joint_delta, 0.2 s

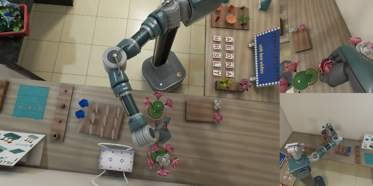R joints 116 75 -118 72 123 -83 -13, 476 -432 346, -47 29 -83, 87 32 -38, 14, tips 15 25 124, 15 64 125, 6 44 65, -10 42 58, -22 41 53. Torso joints 827. Base. Camera 467 -546 1238, -20 11 -97, 49 87 0

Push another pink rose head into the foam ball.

R472507508401545441487487t500506499i501494499m500500500r500500500l500500500 B500500500
